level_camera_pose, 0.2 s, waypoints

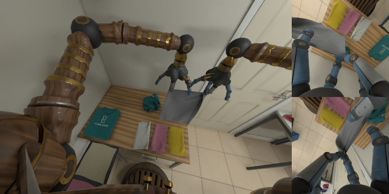R 400 466 440, 0 100 1, 44 -1 90, 0, tips 0 -4 178, 115 0 177, 6 13 184, -116 0 177. L 180 466 482, 0 100 1, -45 1 -89, 0, tips 0 12 182, 116 0 177, 0 -6 182, -116 0 177. Base. Head 11 49. Camera 1772, 0 76 65, 100 0 0
R600617360500600501544499590000t500500500i500500500m500500500r500500500 L545617371500600501455501411000t500500500i500500500m500500500r500500500 B500500500 E500500

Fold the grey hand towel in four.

R599623358501600502545498589000t500512493i501500500m494472483 L544623369501600503455503411000t500479488m500524486r499500500
